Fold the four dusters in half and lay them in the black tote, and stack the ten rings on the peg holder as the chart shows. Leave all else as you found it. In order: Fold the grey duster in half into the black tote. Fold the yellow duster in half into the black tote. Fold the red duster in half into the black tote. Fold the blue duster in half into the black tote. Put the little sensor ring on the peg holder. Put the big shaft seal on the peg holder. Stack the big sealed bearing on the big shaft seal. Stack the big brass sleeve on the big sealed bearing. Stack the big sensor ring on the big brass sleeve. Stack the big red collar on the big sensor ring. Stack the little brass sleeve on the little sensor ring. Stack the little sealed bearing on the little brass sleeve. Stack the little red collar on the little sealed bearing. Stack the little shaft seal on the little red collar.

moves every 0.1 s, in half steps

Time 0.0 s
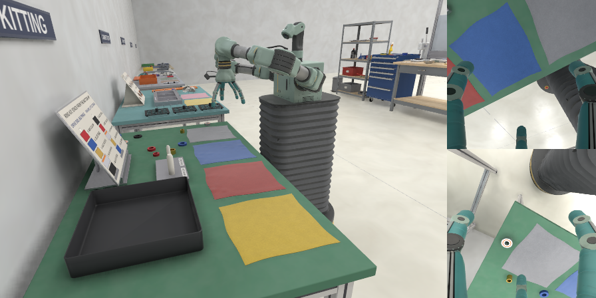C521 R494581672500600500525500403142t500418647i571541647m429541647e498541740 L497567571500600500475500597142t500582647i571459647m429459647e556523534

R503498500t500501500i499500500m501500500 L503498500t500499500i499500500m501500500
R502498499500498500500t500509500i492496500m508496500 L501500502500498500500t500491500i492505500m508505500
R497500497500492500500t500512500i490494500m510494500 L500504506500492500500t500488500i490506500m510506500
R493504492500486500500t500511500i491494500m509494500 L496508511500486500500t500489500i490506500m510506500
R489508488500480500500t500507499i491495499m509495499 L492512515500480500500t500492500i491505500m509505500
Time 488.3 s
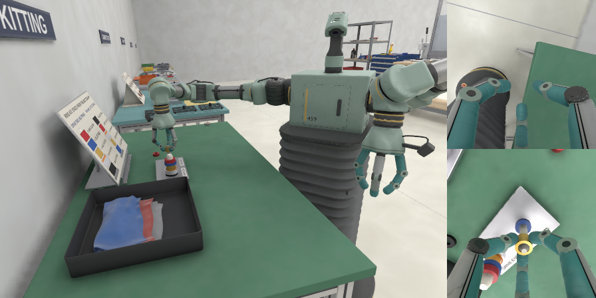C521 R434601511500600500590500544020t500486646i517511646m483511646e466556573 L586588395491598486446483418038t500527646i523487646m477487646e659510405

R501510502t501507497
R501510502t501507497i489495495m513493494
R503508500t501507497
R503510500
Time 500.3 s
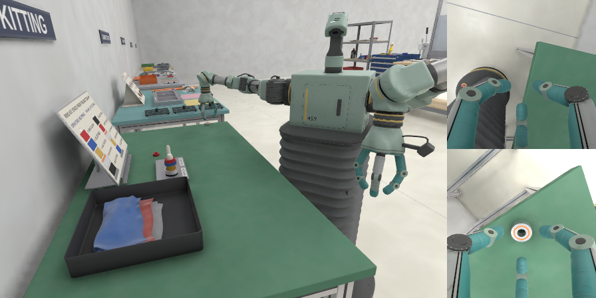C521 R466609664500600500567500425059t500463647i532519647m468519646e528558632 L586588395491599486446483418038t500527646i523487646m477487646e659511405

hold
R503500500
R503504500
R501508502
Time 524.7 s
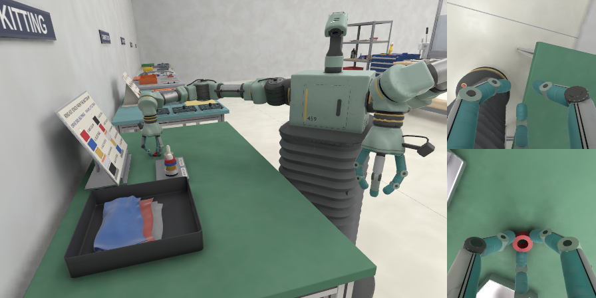C521 R411619545500600500593500537027t500480647i520511647m480512647e471556584 L586588395491598486446483418038t500527646i523487646m477487646e659510405

Rt500507496i490494495m510494495
Rt500508496i489494495m511494495
R503498500
Rt500507497
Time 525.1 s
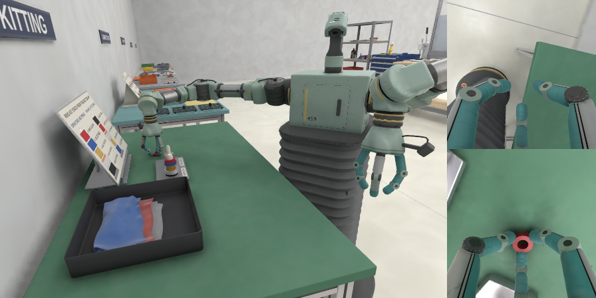C521 R411619545500600500593500537025t500481646i519511646m481511646e471556584 L586588395491598486446483418038t500527646i523487646m477487646e659510405

hold
hold
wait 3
R503494500
R503492500
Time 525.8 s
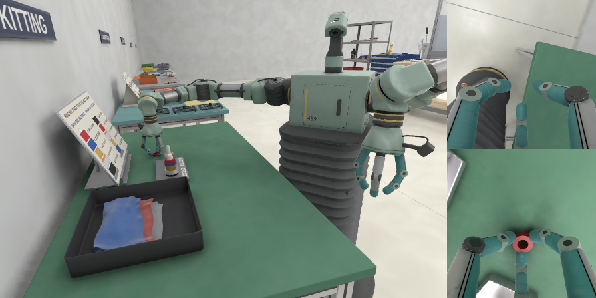C521 R411619545500600500593500537025t500482646i519511646m481511646e471556584 L586588395491598486446483418038t500527646i523487646m477487646e659510405

R503488500
R503486503
R503482503
R503480500499500498500
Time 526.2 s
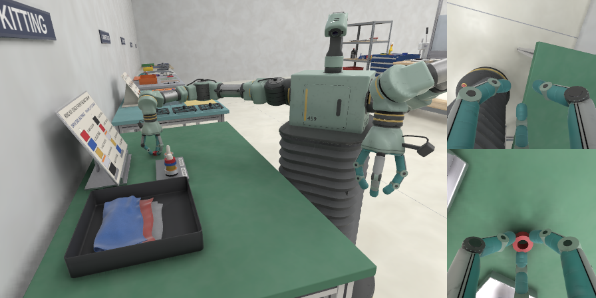C521 R411617545500600500593500537025t500482646i519511646m481511646e471555584 L586588395491598486446483418038t500527646i523487646m477487646e659510405

R503478500
R503480500
R503482500
R503484500
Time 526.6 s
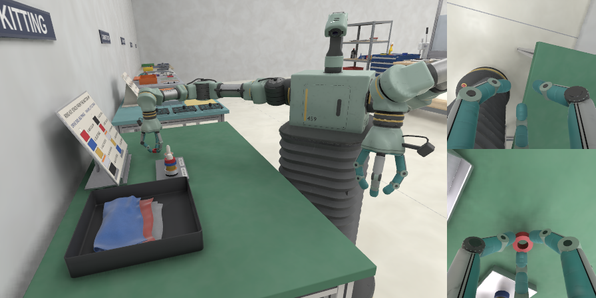C521 R411614545500600499593500537025t500482646i519511646m481511646e471555584 L586588395491598486446483418038t500527646i523487646m477487646e659510405

R503486500
hold
Ri489495495
hold
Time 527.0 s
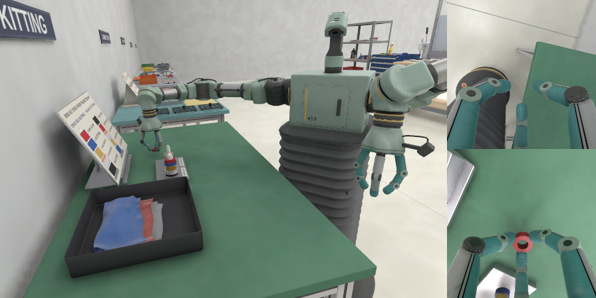C521 R411613545500600499593500537025t500482646i519511646m481511646e471555584 L586588395491598486446483418038t500527646i523487646m477487646e659510405

hold
R504490499
R506484498
R507474496
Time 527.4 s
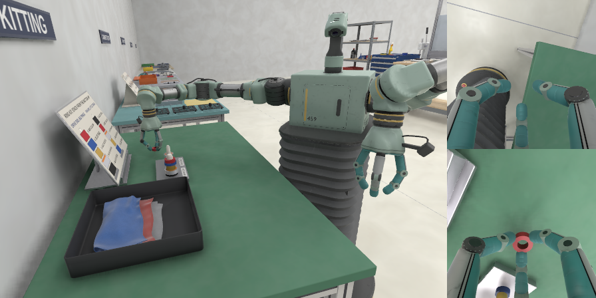C521 R412612545500600499593500537025t500482646i518511646m481511646e471555584 L586588395491598486446483418038t500527646i523487646m477487646e659510405

R507468496
R509460495501498502500
R509454492
R512450487
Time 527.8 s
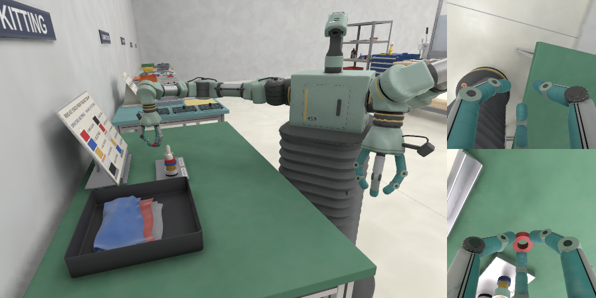C521 R412606544500600500593500538025t500482646i518511646m481511646e471554584 L586588395491598486446483418038t500527646i523487646m477487646e659510405

R515450484500498500500
R518452479
R522454473500496500500
R525456468500496500500
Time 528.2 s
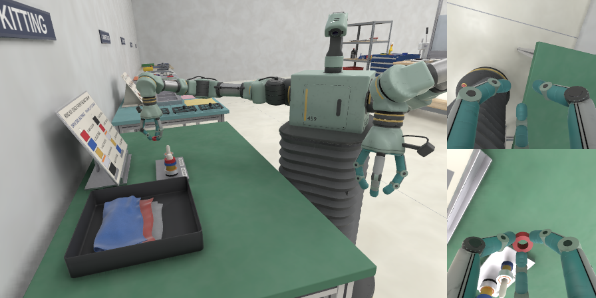C521 R415597540500600500592500539025t500482646i518511646m481511646e470553582 L586588395491598486446483418038t500527646i523487646m477487646e659510405

R528460465500496500500
R530464461500496500500
R533468458
R536472453500496500500
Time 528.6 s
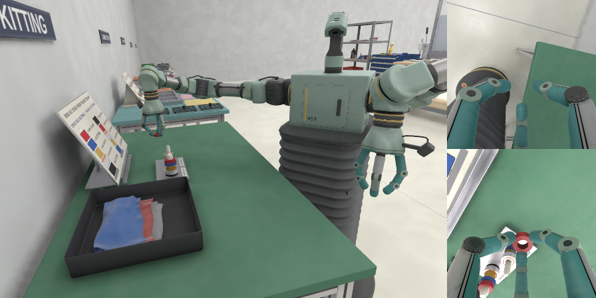C521 R420591533500600500591500541025t500482646i518511646m481511646e469552580 L586588395491598486446483418038t500527646i523487646m477487646e659510405

R538478449
R541484446500496500500
R542488445t500506498i489495495m512495495
R541492446500496500500
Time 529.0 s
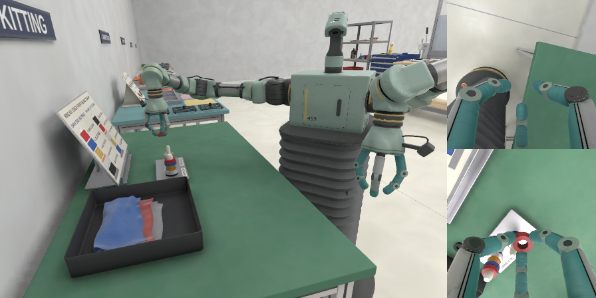C521 R427588523499600500590501543025t500481646i518511646m481511646e467552576 L586588394491598486446483418038t500527646i523487646m477487646e659510405

R536496450
R531502460
R526504466499498498500
R519506476
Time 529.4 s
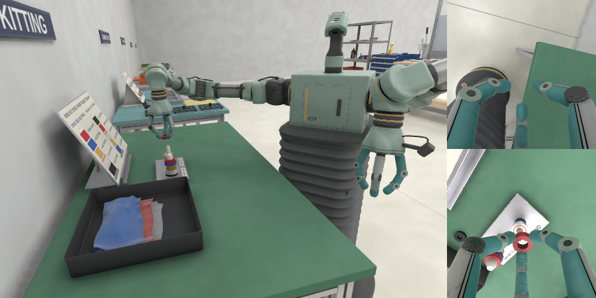C521 R432588515499600500590500544025t500481646i518511646m481511646e466553572 L586588394491599486446483418038t500527646i523487646m477487646e659510405

R514506483
R512504489500500500500
R509502492
hold
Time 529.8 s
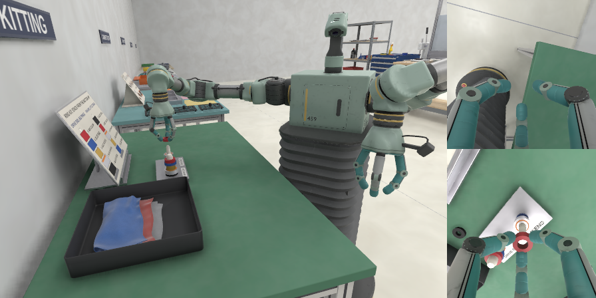C521 R434590512500600500589500545025t500481646i518511646m481511646e466554571 L586588395491598486446483418038t500527646i523487646m477487646e659510405

hold
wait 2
R503498503
hold
R504502502
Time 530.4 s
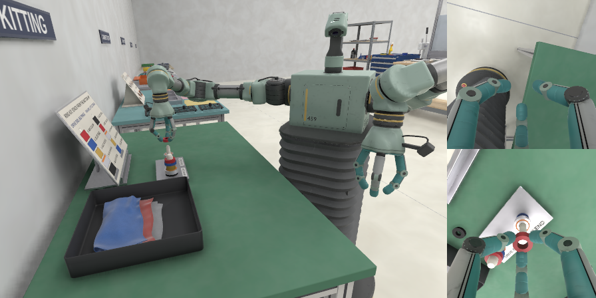C521 R434590512500600500589500545025t500481646i518511646m481511646e466554571 L586588395491598486446483418038t500527646i523487646m477487646e659510405

R503502500
R503506500
R503506500
R504508502
